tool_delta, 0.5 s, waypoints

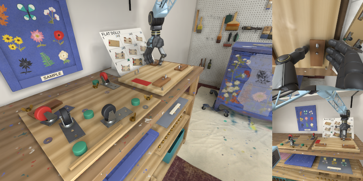R 128 271 924, 1 100 0, -77 1 64, 59, tips 0 -43 175, 30 43 177, 0 39 178, -30 42 178. Base. Camera 321, -2 48 88, 100 4 0

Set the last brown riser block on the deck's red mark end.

R526502457500500499501t500500500i500497501m500501500r500498500
